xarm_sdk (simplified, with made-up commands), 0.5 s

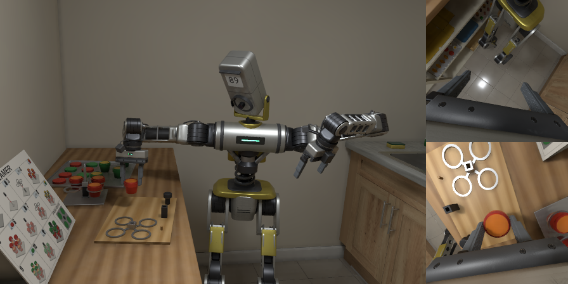R 294 -447 117, 17 0 -99, -5 -100 -1, 54. L 330 200 204, -35 -25 -91, -58 82 0, 110. Base. Camera 1576 -108 607, -97 -3 -24, -4 100 4
right.set_servo_cartesian([294.3, -447.4, 117.4, -179.6, -9.5, -3.0])
right.set_gripper_position(417)
left.set_servo_cartesian([329.7, 199.7, 203.9, -180.0, -25.1, -144.7])
left.set_gripper_position(850)
base.move(0.0, 0.0, 0.0)

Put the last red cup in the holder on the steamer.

right.set_servo_cartesian([291.8, -449.0, 117.5, -179.6, -9.6, -3.0])
right.set_gripper_position(401)
left.set_servo_cartesian([329.7, 198.2, 204.8, -180.0, -25.1, -145.2])
base.move(0.7, 0.0, -13.0)
